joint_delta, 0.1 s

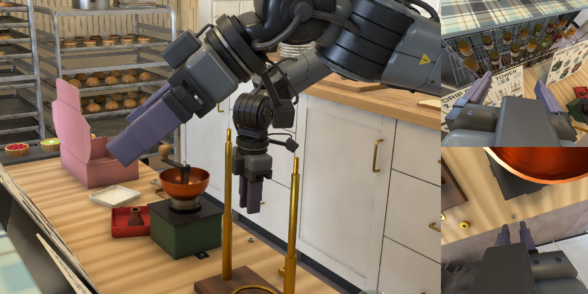R joints -32 20 4 99 -39 -59 29, 199 -333 88, 1 0 -100, 23 -97 0, 24. L joints -20 -4 -9 132 1 -63 -9, 454 159 404, 75 -16 -64, -21 -98 0, 94. Torso joints 694. Base. Camera 469 706 564, -18 -93 -31, -98 19 1

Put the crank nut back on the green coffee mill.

R514514472468524515474500 L500500501500499500501500 B500500500
